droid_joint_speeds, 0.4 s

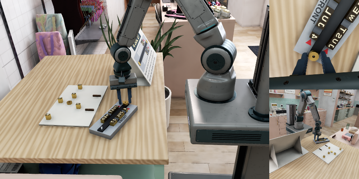R joints 21 28 24 130 -26 26 -78, 436 0 47, 0 0 -100, 97 23 0, 31. Torso joints 559. Base. Camera 253 916 629, 13 -86 -49, -99 -11 -6

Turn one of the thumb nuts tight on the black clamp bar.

[0.36, 0.12, 0.43, 0.00, -0.46, 0.11, -1.35, 0.72, 0.000, 0.000, 0.000, 0.000]
